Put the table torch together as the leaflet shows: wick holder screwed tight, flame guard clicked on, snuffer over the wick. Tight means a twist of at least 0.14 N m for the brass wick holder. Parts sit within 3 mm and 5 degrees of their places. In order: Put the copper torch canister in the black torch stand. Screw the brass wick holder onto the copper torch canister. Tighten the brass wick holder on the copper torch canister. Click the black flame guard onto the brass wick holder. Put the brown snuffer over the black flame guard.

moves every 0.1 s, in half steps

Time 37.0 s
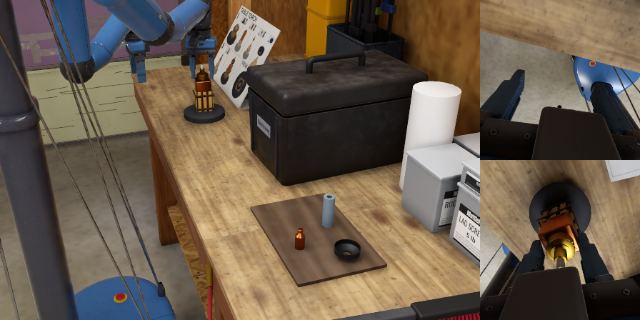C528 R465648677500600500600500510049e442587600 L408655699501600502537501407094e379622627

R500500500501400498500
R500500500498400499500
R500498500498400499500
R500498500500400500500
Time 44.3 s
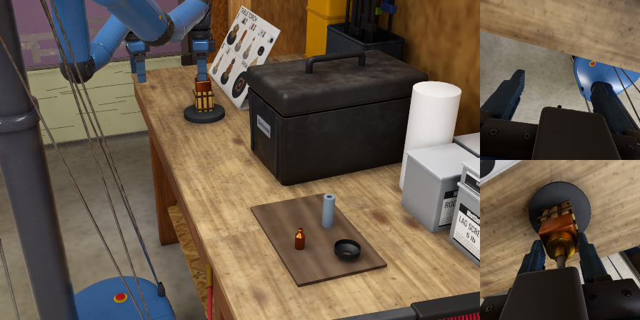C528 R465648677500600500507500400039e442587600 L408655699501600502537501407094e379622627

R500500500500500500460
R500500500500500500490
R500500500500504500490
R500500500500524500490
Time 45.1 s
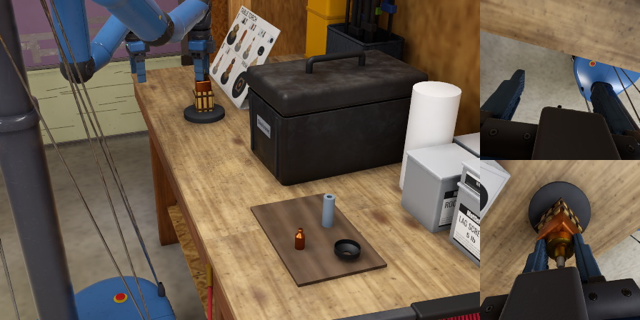C528 R465648677500600500465500406038e442587600 L408655699501600502537501407094e379622627

R500500500500552500500
R500500500500534500500
hold
hold
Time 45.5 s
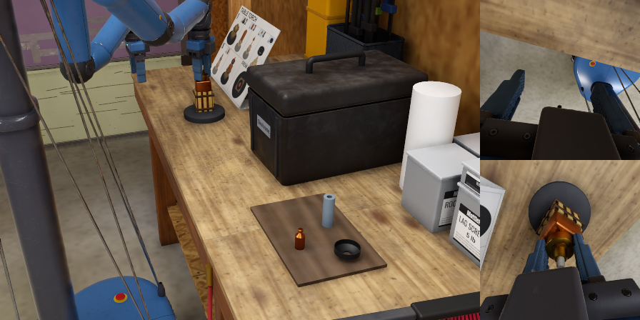C528 R465648677500600500448500415037e442587600 L408655699501600502537501407094e379622627

hold
hold
R500502500
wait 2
R500502500500520500500
R500502500500540500500
R500502500500546500500
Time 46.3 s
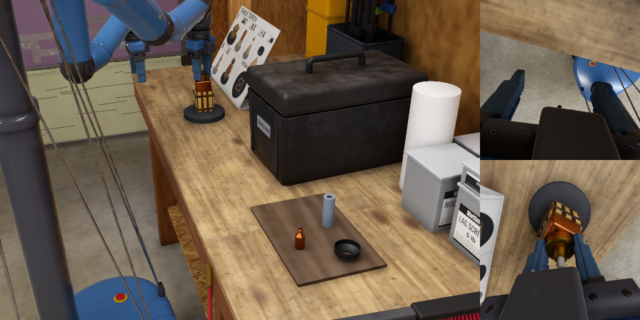C528 R465649677500600500436500423037e442587600 L408655699501600502537501407094e379622627

R500502500500546500500
R500502500500548500500
R501502498500546500500
R501500498500528500500
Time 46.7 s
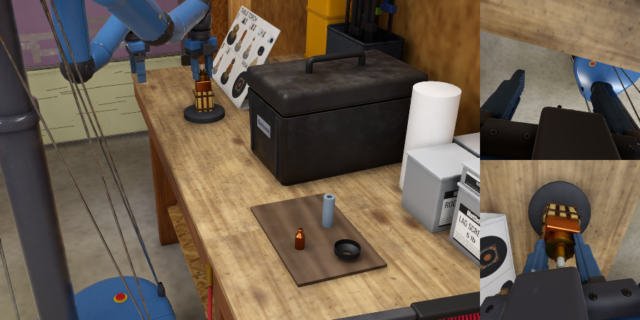C528 R465649677500600500416500445038e442587600 L408655699501600502537501407094e379622627

hold
hold
R500500500500502500521
hold
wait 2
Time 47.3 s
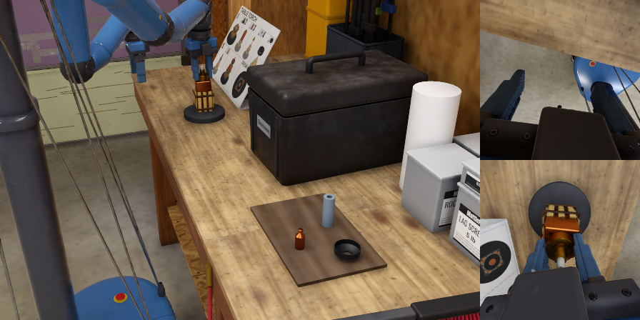C528 R465649677500600500412500452042e442587600 L408655699501600502537501407094e379622627

hold
hold
R500496500
R498474499
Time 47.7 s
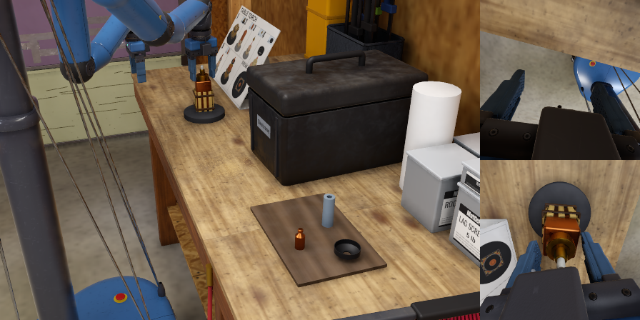C528 R465649677500600500412500452058e442587600 L408655699501600502537501407094e379622627

R498446499
R499420497500498500500
R501404494500496500503
R503408479503494499500
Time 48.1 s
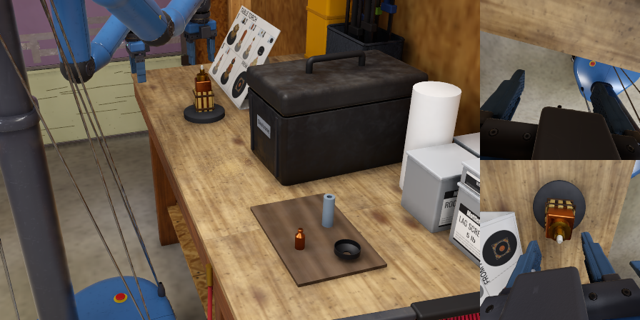C528 R465632676500600501413500451058e442587600 L408655699501600502537501407094e379622627

R506424465508492497500
R504452455517494493500
R503476448527496491500
R505496427528494489500
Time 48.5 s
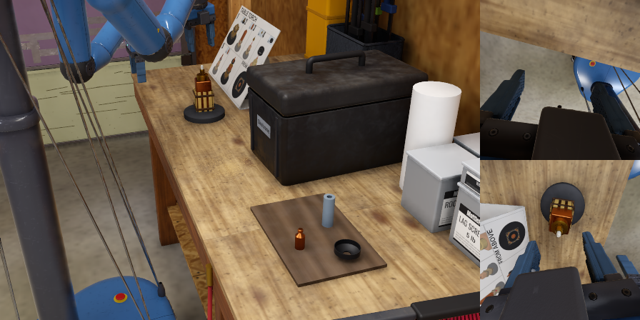C528 R466620667505599514415511448061e440598591 L408655699501600502537501407094e379622627

R511510410521492488500
R516528403511494492500
R519540402501494494500
R521542403496492494500
